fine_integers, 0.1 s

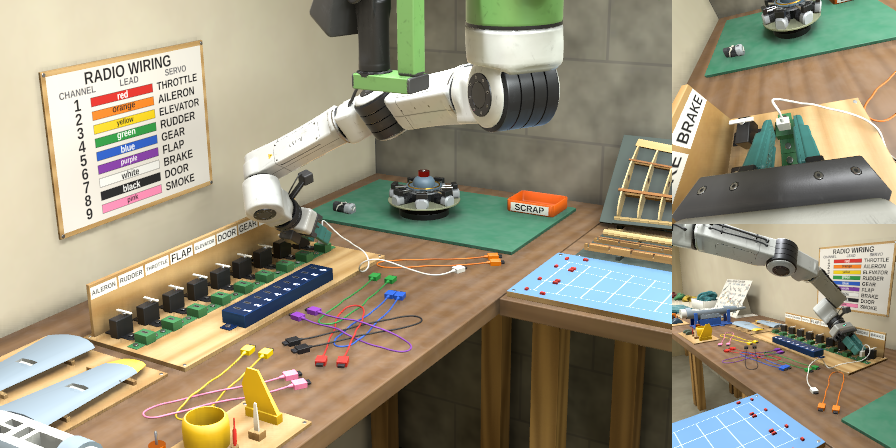R 934 -261 50, 5 -81 -58, -100 -7 0, 28. Base. Camera -406 1360 756, 59 -74 -31, -79 -61 -3
93421,-26147,4983,17118,-16021,8817,2774,0,0,0

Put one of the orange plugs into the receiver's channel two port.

93187,-24402,6676,17167,-15986,8837,2774,2,-2,-1
